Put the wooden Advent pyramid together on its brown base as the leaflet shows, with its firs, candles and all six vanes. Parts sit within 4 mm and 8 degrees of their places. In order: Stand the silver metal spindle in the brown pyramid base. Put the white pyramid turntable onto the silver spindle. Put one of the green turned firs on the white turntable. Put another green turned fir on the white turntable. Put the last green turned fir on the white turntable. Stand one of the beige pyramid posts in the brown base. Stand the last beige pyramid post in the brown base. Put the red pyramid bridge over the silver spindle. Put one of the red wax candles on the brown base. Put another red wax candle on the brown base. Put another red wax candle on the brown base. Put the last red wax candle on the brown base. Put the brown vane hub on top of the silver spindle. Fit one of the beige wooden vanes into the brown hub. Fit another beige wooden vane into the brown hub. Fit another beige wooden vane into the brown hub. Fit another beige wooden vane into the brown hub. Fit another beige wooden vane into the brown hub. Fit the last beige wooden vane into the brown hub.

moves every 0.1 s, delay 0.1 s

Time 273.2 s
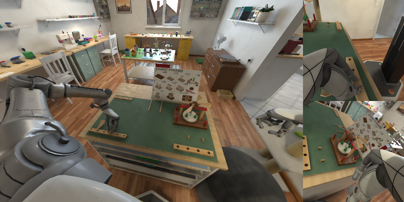C541 R628601313500600500450500586006t517535623i518567624m507547580r489544571e647533206 L427651347486578440402498519000t517461634i517439636m507452576r489456567e378556329

L500481499t500492498i501508498m500500497r500499497
L500482499t501493498i501506498m500500497r500499497
L500489499t501493498i501507498m500500497
L500496499t500493498r500499499
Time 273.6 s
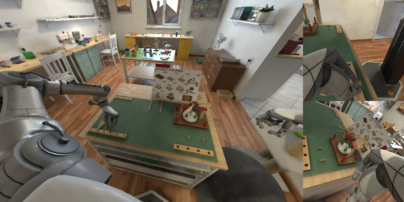C541 R628601313500600500450500586006t517535623i518567624m507547580r489544571e647533206 L427645347486579440402498519000t516462634i517438636m507452572r489456563e377551328

Lt501493498
hold
L500498500
L503494503
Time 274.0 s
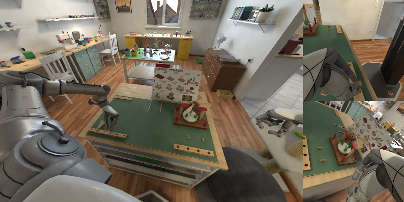C541 R628601313500600500450500586006t517535623i518567624m507547580r489544571e647533206 L427644347486579440402498520000t516462634i517438636m507452571r489455563e377551328

L507489508500499500500
L518483517500498500500
L530478525500497500500
L538476526500495500500
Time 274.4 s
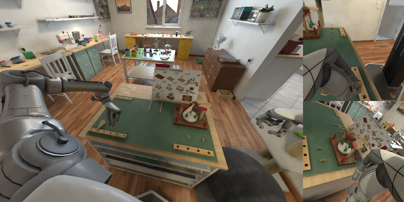C541 R628601313500600500450500586006t517535623i518567624m507547580r489544571e647533206 L433639353487579439402498518000t516462634i517438636m507452571r489455563e378551329

L542476525500494499500e517502517
L544477523501494499500t501492498i501509497e517501518
L546478520501494499500t501490497i501510496m500499498r500499499e518502517
L547479518500493500500t501489497i502512496r500499498e519502517
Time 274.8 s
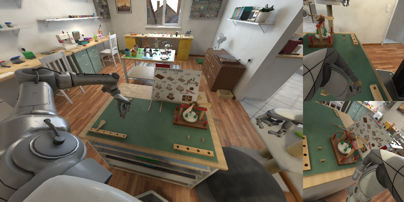C541 R628601312500600500450500586006t517535623i518567624m507547580r489544571e647533206 L451629363493579439400498510000t516462634i517438636m507452571r489455562e385551335

L547480518500493499500t501487496i502512496
L548481517501493499500t501485495i502513495m500500499
L549481516501493499500t501485495i502514495
L550481515501493499500t502485495m500500499
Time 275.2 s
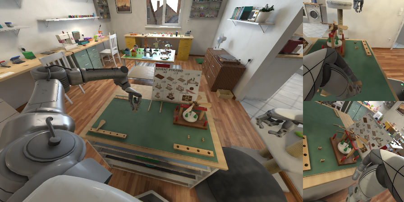C541 R628601312500600500450500586006t517535623i518567624m507547580r489544571e646533206 L472621371499579438400499500000t517461634i517439636m507451569r489454561e393552342

L550482514501493499500t502485495
L550483513501493499500t502486495e528499516
L551484513501493499500t502486495
L551484512501493499500t501486495
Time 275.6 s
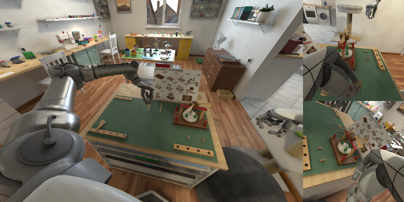C541 R628601312500600500450500586006t517535623i518567624m507547580r489544571e646533206 L494613378506579439401500490000t517461634i517438636m507451568r489454561e404553349

L551485511501493499500t501486495
L551486510501493499500t501486495
L551487509501493499500t501486495e535497512
L552488508501493499500t501486495
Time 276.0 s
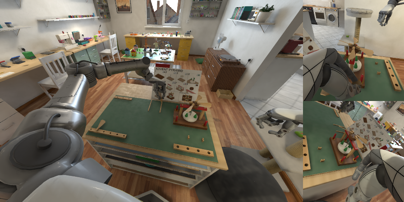C542 R627600312500600500450500586006t517535623i518567624m507547580r489544571e646533205 L517607382512579440402500481000t517461634i517438636m507451568r489454561e418553354

L553488507501492499500t501486495
L554490506501492499500t501486496
L554492504502493499500t501486496
L554495502502493499500t501486496e543497505
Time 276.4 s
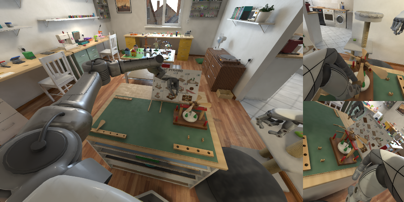C542 R627601312500600500450500586006t517535623i518567624m507547580r489544571e646533205 L540603386519579441404501471000t517461634i517438636m507451568r489454561e433552358

L553498499501493499500t501486495
L550503494501495499500t501486495
L545509490501496499500t501486495
L528512491t501486495
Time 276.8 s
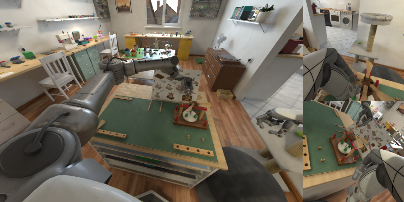C541 R627600312500600500450500586006t517535623i518567624m507547580r489544571e646533205 L563603385523579443407502464000t517461634i517438636m507451568r489454561e451551359

L510513495t501486495i503515494
L500510498t501486495
L498505499t501490497i502511496
Lt500494498i500506498
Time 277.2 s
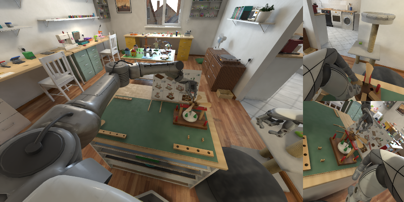C542 R627600312500600500450500586006t517535623i518567624m507547580r489544571e646533205 L568607383525579444407502462000t517462634i518439635m507451568r489454561e457554359

Lm500500501r500500501
Lm500501502
L499499499t501493498
hold
hold
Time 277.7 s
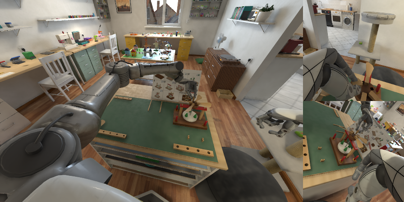C541 R627600312500600500450500586006t517535623i518567624m507547580r489544571e646533205 L568608383525579444407502462001t516462634i517438636m507452570r489454561e457554359

L498499499
L497499499e504499500
hold
hold
hold
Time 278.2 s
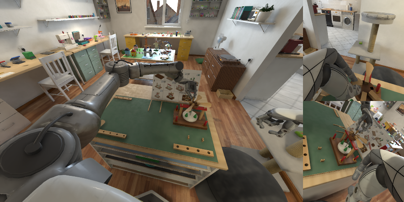C541 R627600312500600500450500586006t517535623i518567624m507547580r489544571e646533205 L568608383525579444407502462001t516462634i517438636m507452570r489454561e456553359

L500501498501500501500
L500503498
L500503498
L499502499
L498502499
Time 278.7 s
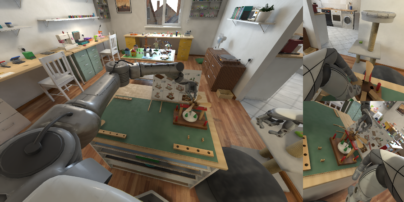C541 R627600312500600500450500586006t517535623i518567624m507547580r489544571e646533205 L568609382524580445407502462001t516462634i517438636m507452570r489454561e457553359

L498503499
L498502499
L499501499
hold
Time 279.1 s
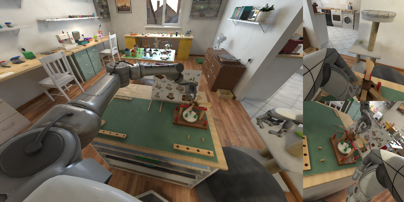C541 R627600312500600500450500586006t517535623i518567624m507547580r489544571e646533205 L568610382524580445407502462001t516462634i517438636m507452570r489454561e457554359

hold
hold
L498504499500501500500
L498509499
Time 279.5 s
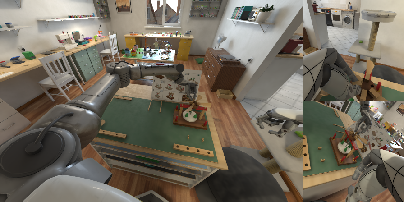C541 R627600312500600500450500586006t517535623i518567624m507547580r489544571e646533205 L568611382524580445407502462001t516462634i517438636m507452570r489454561e457554359

L498507499
hold
hold
hold
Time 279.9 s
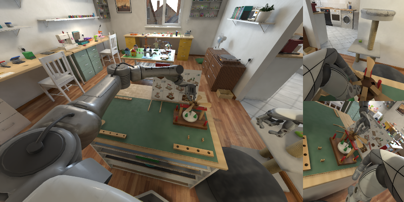C542 R627600312500600500450500586006t517535623i518567624m507547580r489544571e646533205 L568613382523580444407501463001t516462634i517438636m507452570r489454562e458556359

hold
Lt501494499i501506498r500501501
Lt500498499i500502499r500500501
Lt500501500i500499500r500499500
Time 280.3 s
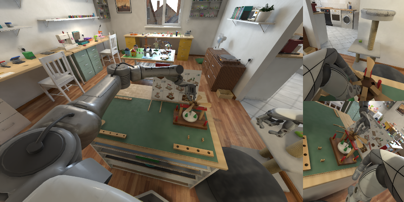C541 R627600312500600500450500586006t517535623i518567624m507547580r489544571e646533205 L568613382523580445407502463001t516462634i517438635m507452570r489454562e458556359

Lr500499499
Lt500501500i500499500
Lt500501500i500499500
Lt500502500i500498500
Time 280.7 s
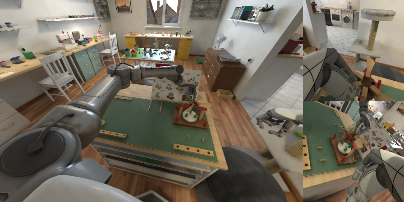C541 R627600312500600500450500586006t517535623i518567624m507547580r489544571e646533205 L568613382523580445407502463003t516464634i517437636m507452570r489453561e458556359

Lt499504500i499496500
Li499495500m500500502r500502503
Lt500502500m500499504r500502506
Lm500499505r500502507
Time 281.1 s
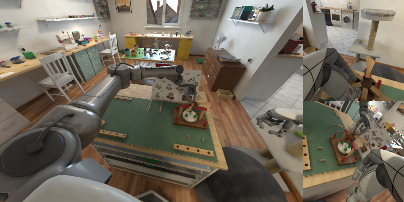C541 R627600312500600500450500586006t517535623i518567624m507547580r489544571e646533205 L568613382523580445407502463009t516468634i517432635m507452571r489455563e458556359

hold
Lr500501503
Lm499500502r500501502
Lm499500502
Lm500500502r500500501
Lm500500502r500500501
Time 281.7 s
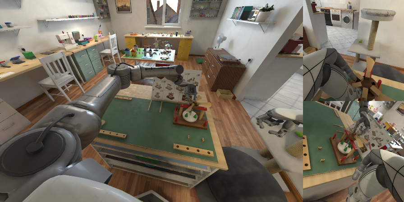C541 R627600312500600500450500586006t517535623i518567624m507547580r489544571e646533205 L568613382523580445407502463010t516468634i516431636m507451577r489457570e458556359

L499493499
L498485500
L485480504499499502500m500501501
L469480509496497505500m500501501e483482502
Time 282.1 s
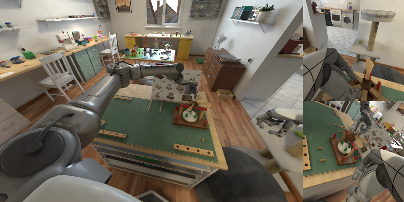C542 R627600312500600500450500586006t517535623i518567624m507547580r489544571e646533205 L568609383523580444407501463010t516468634i516431636m507452578r489457571e457555359

L455485510492494509500m500501501
L447492508489491513500m500501501
L443499504487489516500
L443502501485488518500m500500501e475483497
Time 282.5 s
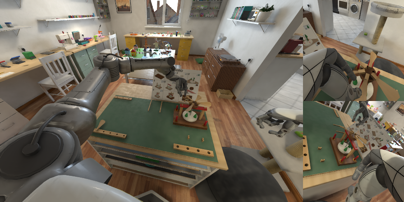C542 R627600312500600500450500586006t517535623i518567624m507547580r489544571e646533205 L548605386518576437413483454010t516468634i516431636m507453580r489457571e446547359

L443505498485486519500e477482497
L444506497487485520500e477481495
L443508495488484521500
L443508494488484521500
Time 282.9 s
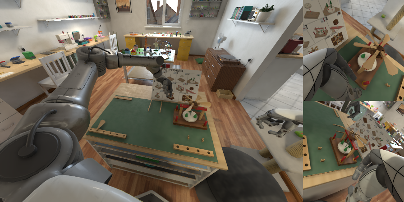C542 R627601312500600500450500586006t517535623i518567624m507547580r489544571e646533205 L524607386513566426434451444010t516468634i516431636m507453580r489457571e433539358

L443509493490484522500
L444510493491483522500
L444510491493482522500e482485492
L444511490494482522500e483484491
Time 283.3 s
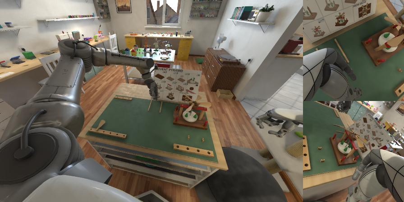C541 R627601312500600500450500586006t517535623i518567624m507547580r489544571e646533205 L501611383514559421468427440010t516468634i516431636m507453580r489457571e422532354

L445511489495482522500
L445512489496482523500
L444513488498481523500
L445512487500481523500
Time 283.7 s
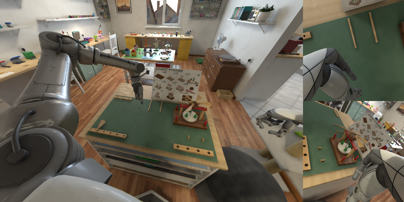C541 R627601312500600500450500586006t517535623i518567624m507547580r489544571e646533206 L478616379517559421510419442010t516468634i516431636m507453580r489457571e412526349

L446512486501482523500
L447513485502482523500e488492491
L447513484504482523500
L447513484506482523500
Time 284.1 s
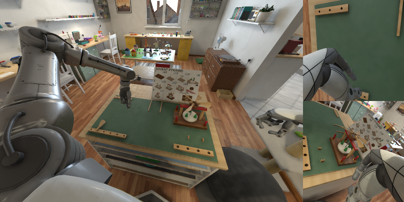C541 R628601312500600500450500586006t517535623i518567624m507547580r489544571e646533206 L455622374519567428551431449010t516468634i516431636m507453580r489457571e404523344

L448514482507482523500
L449515481507482523500
L450516480509483523500e483510491
L451516479512484523500e481513490
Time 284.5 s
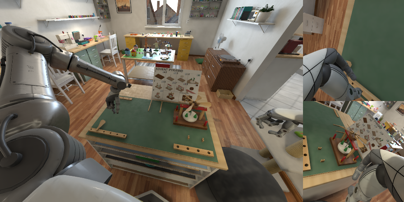C541 R628601312500600500450500586006t517535623i518567624m507547580r489544571e646533206 L433629368513579440582458461010t516468634i516431636m507453580r489457571e396522339

L452517476513486522500e482515490
L453518474513487520500e483515490
L457520472511489517500e485517491
L462521472508492512500e488514492
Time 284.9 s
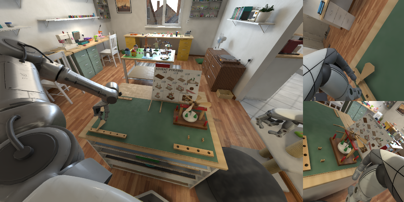C541 R628601312500600500450500586006t517535623i518567624m507547580r489544571e646534206 L412637359498591458597491476010t516468634i516431636m507453580r489457571e386528333

L475520479504496507500e495511498
L489516489502498503500
L498510496
L500504498
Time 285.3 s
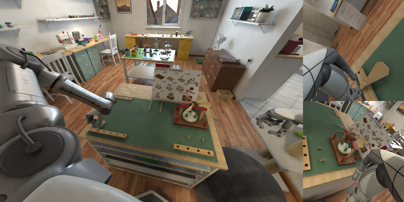C541 R628601313500600500450500586006t517535623i518567624m507547580r489544571e647533206 L403645352492592463598501481010t516468634i516431636m507453580r489457571e383532331

hold
hold
hold
hold
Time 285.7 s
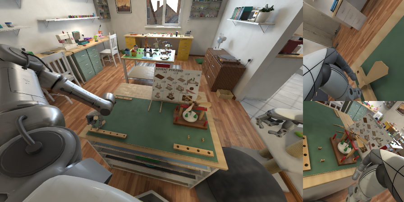C541 R628601313500600500450500586006t517535623i518567624m507547580r489544571e647533206 L403646352492592463598501481010t516468634i516431636m507453580r489457571e383533332

hold
L501499499
L501499499
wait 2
L500505500
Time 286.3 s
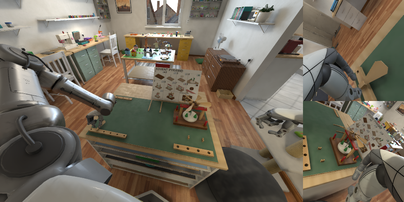C541 R628601313500600500450500586006t517535623i518567624m507547580r489544571e647533206 L403646352492592463598501481010t516468634i516431636m507453580r489457571e383533332

L500511501500501501500
L500514501e504513507
L499513500e501514504
L499507499e502507503
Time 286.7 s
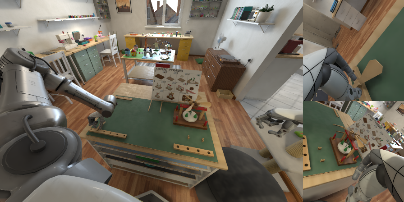C541 R628601313500600500450500586006t517535623i518567624m507547580r489544571e646534206 L403650352491592462598502480010t516468634i516431636m507453580r489457571e385536334

Le502502502
L500501499
Lt500499500i500502500
Lt501496500i501506500
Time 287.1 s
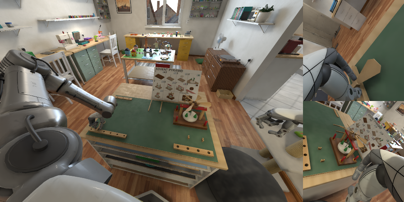C541 R628601313500600500450500586006t517535623i518567624m507547580r489544571e646533206 L403651353491592463598502480009t516467634i516431636m507453580r489457571e385537334

hold
Lt501495500i501506500
Lt501494500i501507500
Li501507500
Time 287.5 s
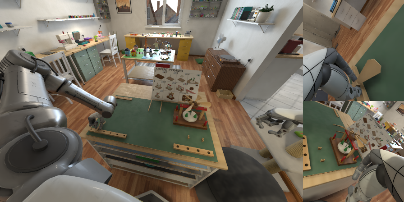C541 R628601313500600500450500586006t517535623i518567624m507547580r489544571e646534206 L403651353491592463598502480005t516465635i517436636m507453580r489457571e385537334

Lt501495500i500503499
Lt500496499i501507498
Lt501491497i502512496m500500498r500500498
Lt501486495i503518494m500500496r500500497
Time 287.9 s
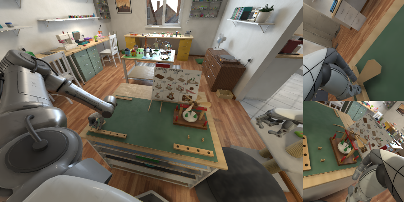C541 R628601313500600500450500586006t517535623i518567624m507547580r489544571e646534206 L403651353491592463598502480001t516462635i517437637m507453580r489457571e385537334

L500500499t501485495i503518493r500500497
L500494499t501485495i503519493m500500497r500500497
L500487499t501485495m500500497r500500497
L501482499t501487496i503515495m500500497r500500497
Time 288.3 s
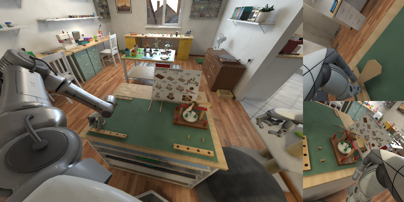C541 R628601313500600500450500586006t517535623i518567624m507547580r489544571e647533206 L403650352491592463598502480000t517462634i517439636m507453576r489457567e384537333

L501482499t501492498i502511497m500500497r500499497
L500488499t500493498i501509497m500500497r500499497
Lt500493498m500500497
Lm500499497r500499499
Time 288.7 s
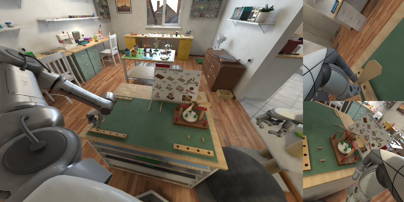C541 R628600313500600500450500586006t517535623i518567624m507547580r489544571e646533206 L403644353491592463598502480001t516463635i517439636m507453572r489456563e382534331

Lt501491497m500499499
L500499500
L502495504500501500500
L506491511500503499500
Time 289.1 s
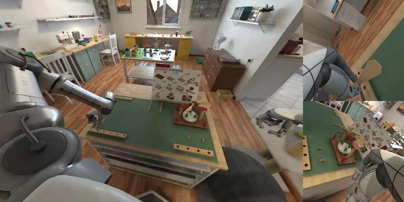C541 R628601313500600500450500586006t517535623i518567624m507547580r489544571e647533206 L403644353491592463598502480001t516462634i517439636m507452570r489455563e382534331

L515487522499506498500
L525484531499510497500
L533481534498516495500
L540480533497521494500e520494516
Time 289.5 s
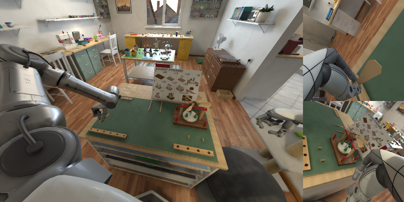C541 R628600313500600500450500586006t517535623i518567624m507547580r489544571e647533206 L411638364490592462595498469001t516462634i517439636m507451570r489455563e385533333

L544480528497524493500t501491498i502510497
L547480525497526492500t501492498i502509497
L548481521497526493500t501491498i502510497
L548482519497526494500t501491497r500499500
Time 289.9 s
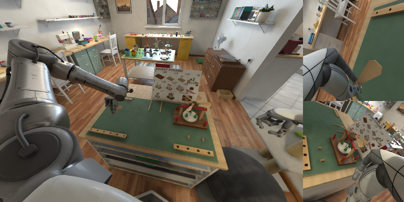C541 R628601312500600500450500586006t517535623i518567624m507547580r489544571e646533206 L430630376485591462577486438001t516463634i518439636m507451570r489455563e392530339

L550482517497526494500t501492498i501509498m500500499
L551483515497526494500t501491497i501510497e522495513
L551483513498526494500t501490497i501512496r500500499e525493513
L552483512499525494500t501488496i502513495m500500499
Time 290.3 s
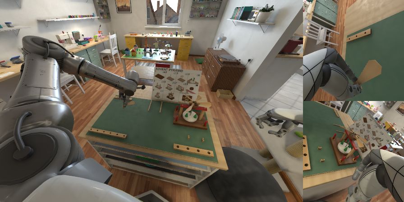C541 R628601312500600500450500586006t517535623i518567624m507547580r489544571e646533206 L451623383478591464546478414001t516463634i517439637m507451570r489454563e401529344

L552483510499525495500t501486496i502514495r500499498
L553484508499525495500t502485495i503515494m500500498
L553485506500525495500t502484495i503516494
L553485505500525495500t502484495
